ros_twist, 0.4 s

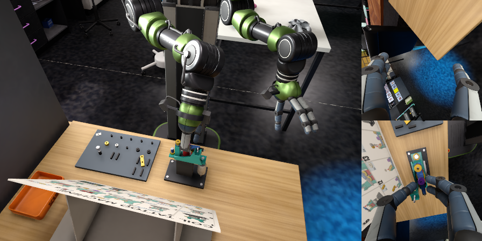R 544 112 1022, -5 0 -100, -99 15 5, 18, tips 0 -18 145, 12 17 146, -12 16 146. L 413 404 1009, 61 33 -72, -63 -34 -69, 126, tips 0 75 145, 12 -74 147, -12 -74 147. Base. Camera 952 165 1533, -68 -13 -72, -20 98 1

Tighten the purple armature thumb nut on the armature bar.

right_twist: {linear: {x: -0.002, y: 0.001, z: -0.010}, angular: {x: -0.02, y: 0.00, z: 0.45}}
right_gripper: {position: 0.010}
right_thumb: {thumb_x: 0.000, thumb_y: 0.011, thumb_z: -0.001}
right_index: {index_x: 0.000, index_y: -0.011, index_z: -0.002}
right_middle: {middle_x: 0.000, middle_y: -0.013, middle_z: 0.000}
left_twist: {linear: {x: 0.000, y: 0.000, z: 0.000}, angular: {x: 0.00, y: 0.00, z: 0.00}}
left_gripper: {position: 0.126}
left_thumb: {thumb_x: 0.000, thumb_y: 0.000, thumb_z: 0.000}
left_index: {index_x: 0.000, index_y: 0.000, index_z: 0.000}
left_middle: {middle_x: 0.000, middle_y: 0.000, middle_z: 0.000}
cmd_vel: {linear: {x: 0.000, y: 0.000}, angular: {z: 0.000}}
